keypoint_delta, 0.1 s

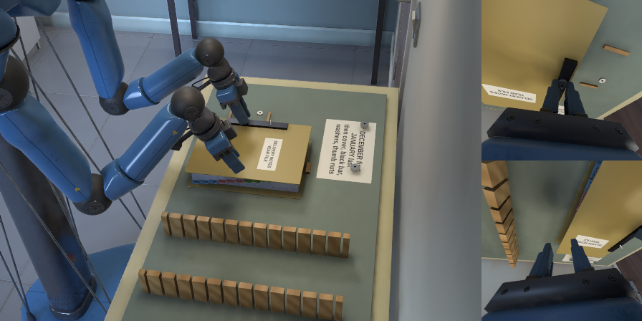R -74 1056 1140, 41 91 12, -28 0 96, 36. L -56 1120 1389, 34 94 -4, 12 0 99, 16. Base. Camera 1214, -4 68 73, 100 6 0

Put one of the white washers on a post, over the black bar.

L500501500502499510499499490 B500500500
